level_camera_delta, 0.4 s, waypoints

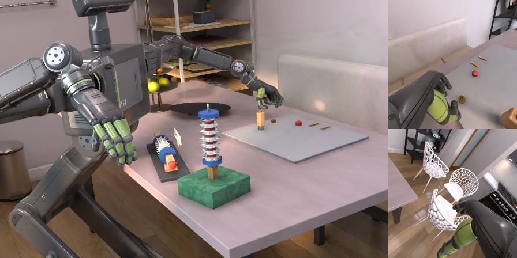R -200 336 952, 0 100 0, 76 0 -65, 96, tips 15 -12 123, 21 106 124, 4 106 125, -13 107 122, -28 104 102. L 280 546 1915, 9 91 -41, -97 -1 -24, 17, tips 17 -24 106, 17 -70 107, 6 -43 74, -10 -40 66, -21 -39 60. Base. Camera 604, -2 30 95, 100 8 0

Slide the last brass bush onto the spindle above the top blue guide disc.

R500500500500500500500 L505541477t500500500i500500500m500500500r500500500l500500500 B500500500
